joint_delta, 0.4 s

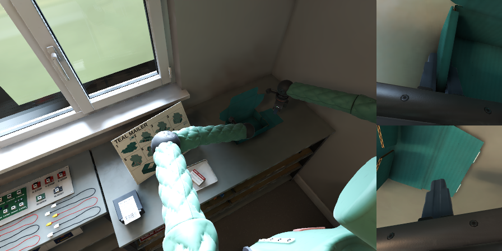R joints 67 51 -89 76 79 -70 -20, 853 -467 75, 0 0 -100, 73 -69 0, 0. L joints 71 5 -112 78 36 -70 107, 820 -158 25, 58 12 -81, 20 -98 0, 9. Torso joints 843. Base. Camera 112 257 1180, 58 -13 -80, -26 -96 -4

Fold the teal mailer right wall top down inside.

R471479522390510523732500 L499498495499488497508491 B500500500
